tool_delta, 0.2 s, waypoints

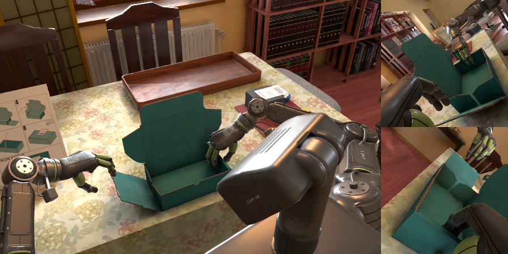R 61 752 836, -20 98 -4, -90 -20 -39, 9, tips 16 36 121, 23 59 123, 6 60 123, -10 44 56, -22 42 51. L -276 662 683, 33 90 27, -69 43 -58, 50, tips 14 -14 125, 24 -79 126, 6 -80 126, -10 -40 67, -21 -39 60. Base. Camera 1544, -3 58 81, 100 5 0

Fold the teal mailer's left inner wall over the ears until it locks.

R503497515501504500491t501505498i500500500m500500500r500500501l500500500 L503501506502500500499t500500500i500500500m500500500r500500500l500500500
